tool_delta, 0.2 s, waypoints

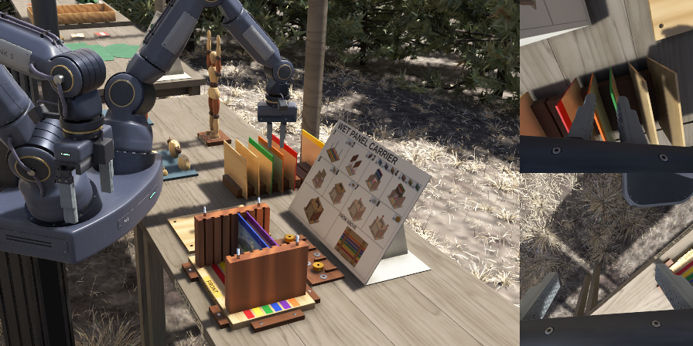R -281 488 962, 0 100 0, 27 0 96, 110. L 62 672 1718, 0 100 0, -100 0 -5, 24. Base. Camera 1629, 1 41 91, 100 -2 0

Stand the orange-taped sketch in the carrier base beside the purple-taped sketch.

R500500500 L457491504500500467500 B500500500
